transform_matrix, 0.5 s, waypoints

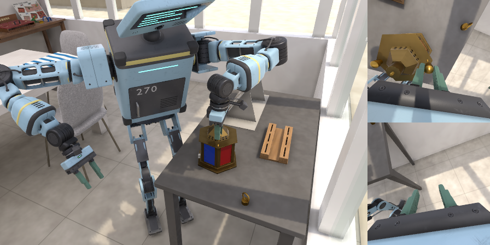R 382 -346 100, 47 35 -81, 59 -81 0, 50. L 430 143 198, 0 0 -100, 75 -66 0, 22. Base. Camera 1166 -259 806, -79 28 -55, 36 93 -4
right matrix: 0.656 0.590 0.472 0.382 0.476 -0.808 0.347 -0.346 0.586 -0.003 -0.810 0.100; gripper: 0.050
left matrix: 0.664 0.747 0.000 0.430 0.747 -0.664 -0.001 0.143 -0.001 0.001 -1.000 0.198; gripper: 0.022
base: 0.000 0.000 0.000

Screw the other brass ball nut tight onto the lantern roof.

right matrix: 0.658 0.590 0.469 0.381 0.477 -0.807 0.348 -0.346 0.584 -0.005 -0.812 0.100
left matrix: 0.665 0.747 0.001 0.427 0.747 -0.665 -0.003 0.144 -0.002 0.003 -1.000 0.181; gripper: 0.011
